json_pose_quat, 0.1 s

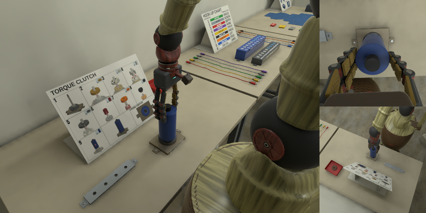R 414 -135 161, 0 0 -100, 0 -100 0, 67. Base. Camera 31 339 638, 53 -60 -60, -76 -65 -2
{"arm": {"position": [0.414, -0.135, 0.161], "rotation": [0.002, -1.000, 0.001, -0.001], "gripper": 0.067}, "base": [0.000, 0.000, 0.000]}

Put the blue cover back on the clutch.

{"arm": {"position": [0.414, -0.134, 0.156], "rotation": [0.001, -1.000, 0.001, -0.002], "gripper": 0.057}}
